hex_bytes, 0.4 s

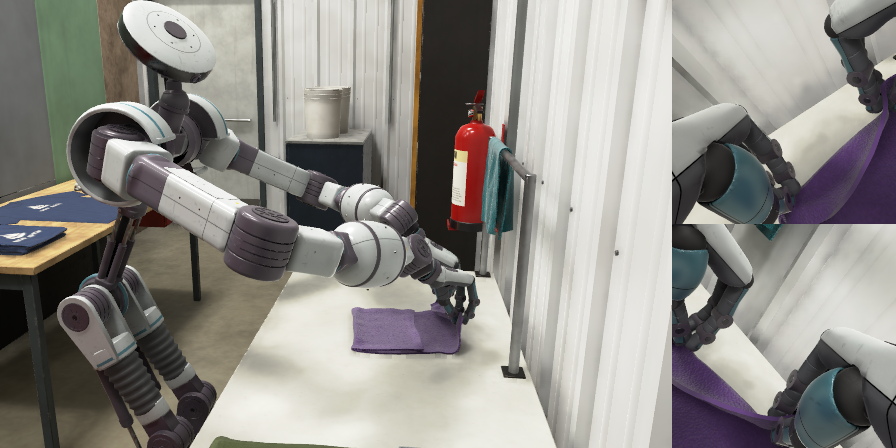R 318 625 1427, 22 97 9, 90 -24 37, 0, tips 19 46 154, 31 62 155, 6 62 155. L 301 634 1586, 6 100 -1, -99 6 13, 0, tips 22 -56 151, 33 -65 154, 6 -65 152. Base. Camera 1502, 0 26 97, 100 0 0

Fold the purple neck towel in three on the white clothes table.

89A70F67781F7FE804FEB80080080080080080080080080081491C70E7587FB7FEFFF800800800800800800800800800800800800
